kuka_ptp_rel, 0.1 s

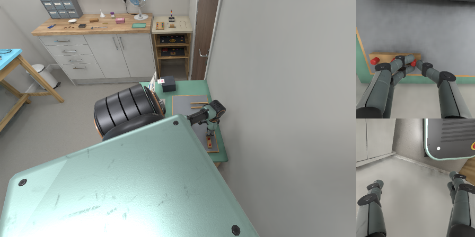R joints -6 2 32 0 -24 -88, 184 -266 627, 3 -4 -100, 2 100 -4, 126, tips 0 -75 146, 12 74 147, -12 74 147. L joints 8 22 78 22 -86 -119, 454 393 907, 0 0 -100, 42 91 0, 2, tips 0 9 145, 12 -11 147, -12 -9 147. Torso joints 930. Base. Head 65 54. Camera 84 67 1682, 25 53 -81, 90 -43 0

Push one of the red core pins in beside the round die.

L: PTP_REL {A1 -0.54, A2 1.15, A3 2.68, A4 1.15, A5 -2.04, A6 2.87}
L: GRIP(0.0)
